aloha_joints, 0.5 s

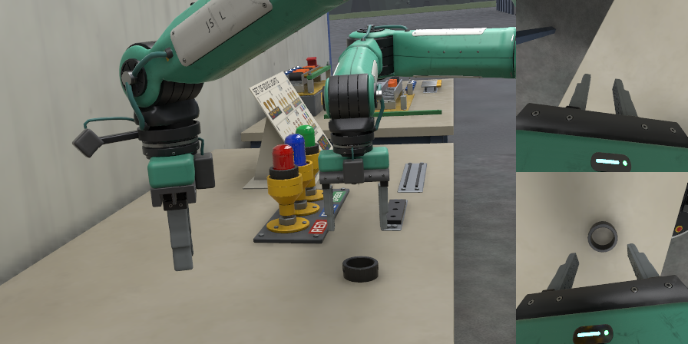R joints 93 16 -96 110 -89 84 -3, 457 29 95, 0 0 -100, -99 -13 0, 74. L joints -43 134 28 94 121 -68 45, 603 406 181, 0 0 -100, 36 -93 0, 34. Torso joints 586. Base. Camera 297 1076 442, 29 -93 -23, -96 -28 -8
[-0.744, 2.341, 0.494, 1.642, 2.117, -1.179, 0.793, 0.31, 1.625, 0.279, -1.680, 1.924, -1.555, 1.462, -0.055, 0.68, 0.586, 0.000, 0.000, 0.000]

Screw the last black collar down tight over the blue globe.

[-0.744, 2.341, 0.494, 1.642, 2.117, -1.179, 0.793, 0.31, 1.574, 0.270, -1.724, 1.916, -1.620, 1.424, -0.174, 0.68, 0.586, 0.000, 0.000, 0.000]
